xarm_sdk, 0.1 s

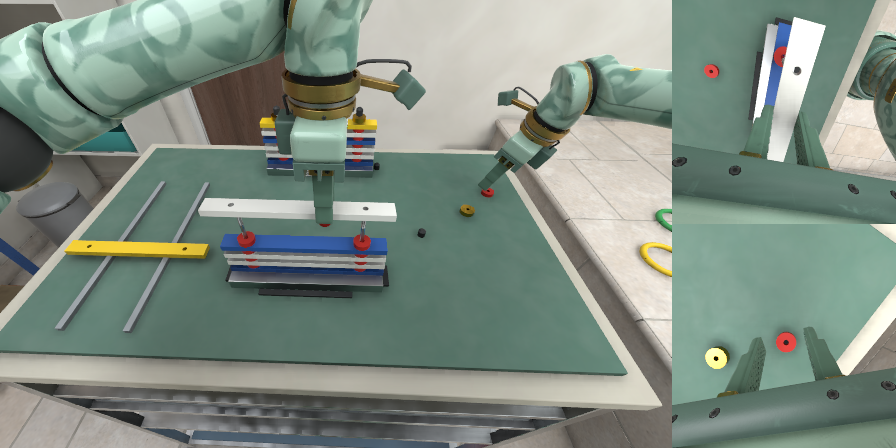R 637 -365 52, 22 17 -96, 63 -77 1, 44. L 439 -10 181, -5 1 -100, -99 11 5, 24. Base. Head -4 46. Camera 175 -6 424, 69 -5 -73, -7 -100 0
right.set_servo_cartesian([637.5, -364.6, 52.4, 179.4, -16.4, 39.4])
right.set_gripper_position(337)
left.set_servo_cartesian([439.2, -9.8, 180.6, 177.0, 0.1, -96.2])
left.set_gripper_position(187)
base.move(0.0, 0.0, 0.0)
head.move(-3.8, 46.5)

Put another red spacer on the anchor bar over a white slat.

right.set_servo_cartesian([637.1, -363.6, 36.7, 179.4, -16.4, 39.4])
left.set_servo_cartesian([446.8, -11.5, 179.0, 177.1, 0.1, -96.2])
left.set_gripper_position(117)
base.move(0.1, -0.2, 0.0)
